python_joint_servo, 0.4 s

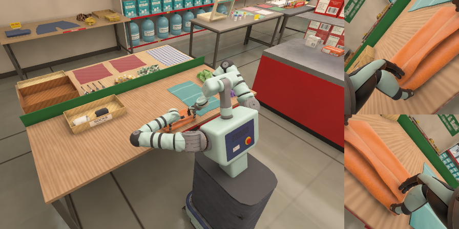R joints 143 42 -134 128 -142 55 -64, 488 -88 781, -6 0 -100, 100 0 -6, 40, tips 13 13 104, 18 66 106, 3 66 105. L joints 78 63 -62 132 80 -108 120, 489 138 782, -6 0 -100, -100 0 6, 40, tips 13 -13 104, 18 -66 105, 3 -66 105. Torso joints 111. Base. Camera -413 749 1814, 62 -45 -64, -58 -81 0
right.servo_j([2.495, 0.725, -2.339, 2.235, -2.472, 0.968, -1.122])
right.gripper.move(0.040)
right.move_thumb(0.013, 0.013, 0.104)
right.move_index(0.018, 0.066, 0.106)
right.move_middle(0.003, 0.066, 0.105)
left.servo_j([1.363, 1.091, -1.090, 2.313, 1.404, -1.881, 2.101])
left.gripper.move(0.040)
left.move_thumb(0.013, -0.013, 0.104)
left.move_index(0.018, -0.066, 0.105)
left.move_middle(0.003, -0.066, 0.105)
torso.move(0.111)
base.move(0.000, 0.000, 0.000)

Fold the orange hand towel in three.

right.servo_j([2.525, 0.805, -2.269, 2.293, -2.304, 0.983, -1.269])
right.move_index(0.018, 0.065, 0.105)
left.servo_j([1.437, 1.130, -1.085, 2.372, 1.593, -1.928, 2.163])
left.move_thumb(0.013, -0.013, 0.105)
